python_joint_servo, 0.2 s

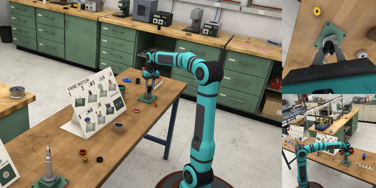R joints 51 5 101 0 74 8, 458 -498 95, 0 0 -100, 86 51 0, 35. Camera 267 1308 924, 12 -89 -44, -98 -18 11
arm.servo_j([0.898, 0.084, 1.765, 0.002, 1.291, 0.142])
arm.gripper.move(0.035)

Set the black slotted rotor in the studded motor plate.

arm.servo_j([0.898, 0.088, 1.777, 0.003, 1.281, 0.143])
arm.gripper.move(0.000)
